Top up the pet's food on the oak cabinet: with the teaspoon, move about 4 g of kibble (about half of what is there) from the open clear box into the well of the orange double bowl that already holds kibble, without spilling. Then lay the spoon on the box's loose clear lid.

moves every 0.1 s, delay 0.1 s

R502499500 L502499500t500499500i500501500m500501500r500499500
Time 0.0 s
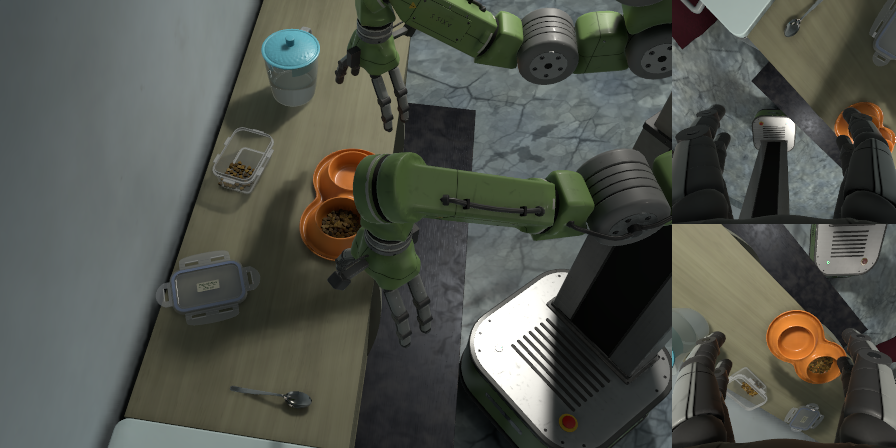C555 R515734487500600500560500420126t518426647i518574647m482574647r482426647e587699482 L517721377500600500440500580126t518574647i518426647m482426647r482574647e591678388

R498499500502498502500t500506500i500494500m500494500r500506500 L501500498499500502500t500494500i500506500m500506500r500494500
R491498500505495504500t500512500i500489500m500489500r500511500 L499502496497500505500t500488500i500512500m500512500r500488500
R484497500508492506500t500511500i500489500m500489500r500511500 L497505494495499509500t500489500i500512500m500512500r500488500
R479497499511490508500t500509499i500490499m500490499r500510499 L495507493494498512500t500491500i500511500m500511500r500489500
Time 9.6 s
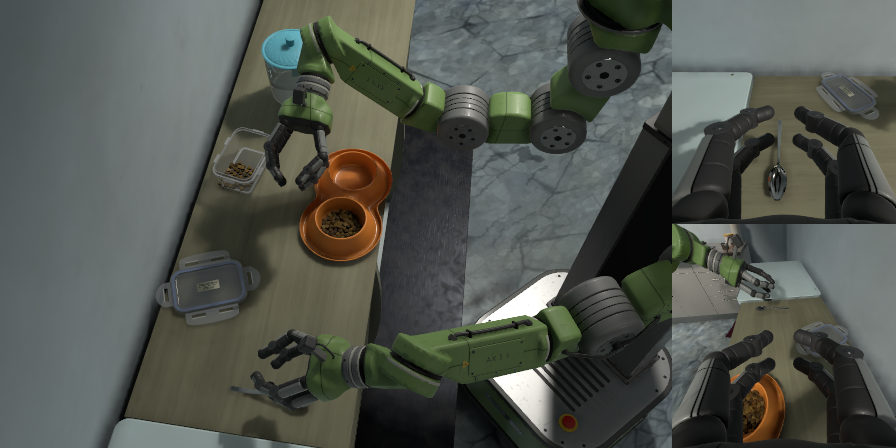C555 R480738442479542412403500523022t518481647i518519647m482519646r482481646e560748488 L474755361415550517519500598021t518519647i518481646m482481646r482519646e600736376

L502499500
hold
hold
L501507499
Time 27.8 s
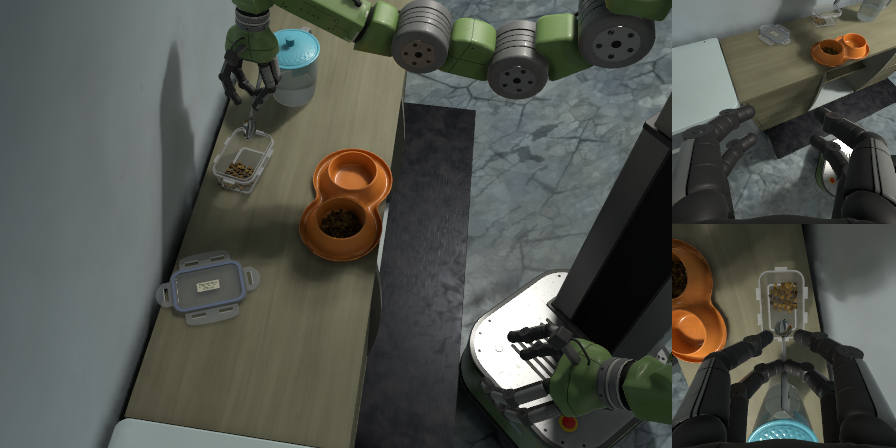C555 R458741493490597479406498534022t518481646i518519647m482506643r482493642e537704494 L559722349439569539555501583064t518540647i518460647m482460646r482540646e639727368

hold
R502499498
hold
hold
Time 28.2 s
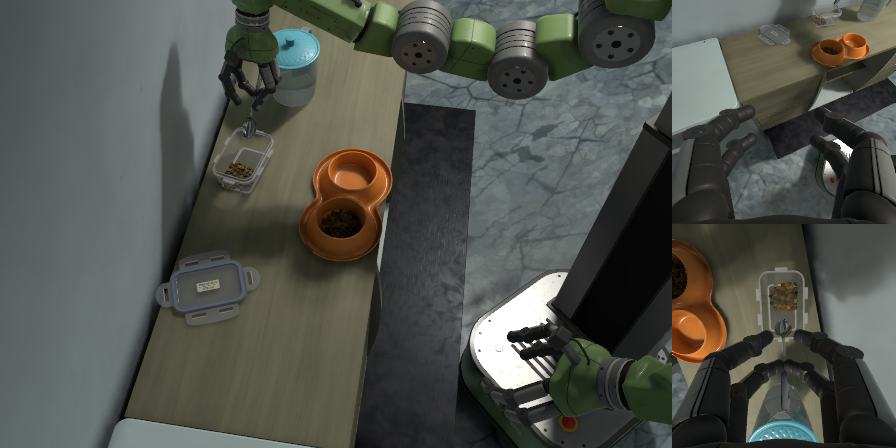C555 R458741493490597479406498534022t518481646i518519647m482506643r482493642e537704494 L559722349439569539555501583064t518540647i518460647m482460646r482540646e639727368

hold
R503507497502505500500
R504517495504509500500
R503526492505510500500
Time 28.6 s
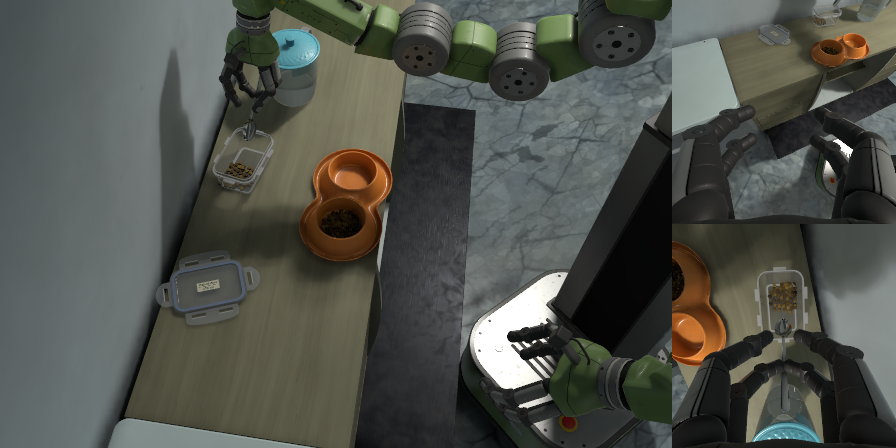C555 R459744492489598482408497540022t518481646i518519647m482506643r482493642e538707492 L559722349439569539555501583064t518540647i518460647m482460646r482540646e639727368

R501527492504508500500
R500526491503504500500
R498521492
R495513489500500501500
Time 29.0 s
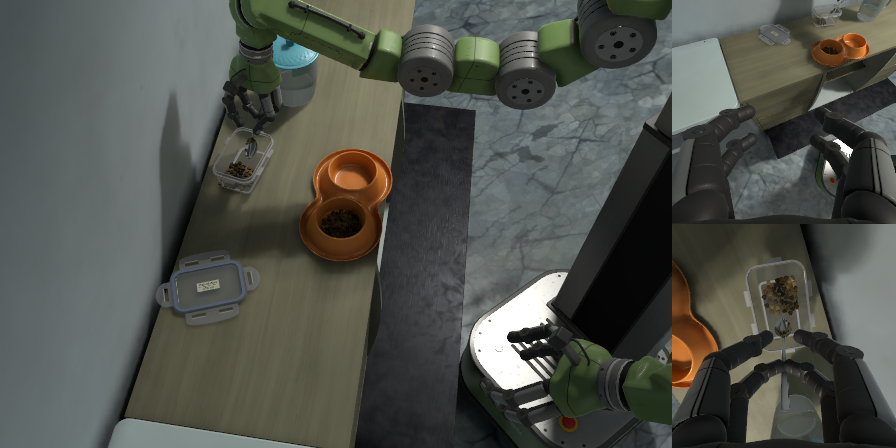C555 R458755489488598487411496546022t518481646i518519647m482506643r482493642e539714489 L559722349439569539555501583064t518540647i518460647m482460646r482540646e639727368

R494506486
R493501484
R493500483
R493499483
